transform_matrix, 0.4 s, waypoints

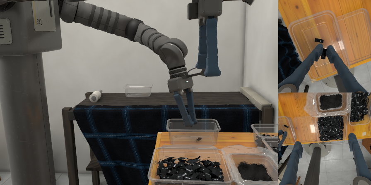R 584 -236 290, 0 0 -100, 0 -100 0, 124. L 574 21 70, 22 -17 -96, -54 -84 3, 10. Camera 465 -918 374, -7 98 -20, 100 6 -4
right matrix: 1.000 -0.001 0.001 0.584 -0.001 -1.000 0.001 -0.236 0.001 -0.001 -1.000 0.290; gripper: 0.124
left matrix: 0.812 -0.542 0.216 0.574 -0.514 -0.840 -0.173 0.021 0.275 0.029 -0.961 0.070; gripper: 0.010

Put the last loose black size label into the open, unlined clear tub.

right matrix: 1.000 -0.001 0.001 0.584 -0.001 -1.000 0.000 -0.236 0.001 0.000 -1.000 0.290
left matrix: 0.848 -0.494 0.193 0.569 -0.472 -0.869 -0.149 0.023 0.242 0.035 -0.970 0.022; gripper: 0.023
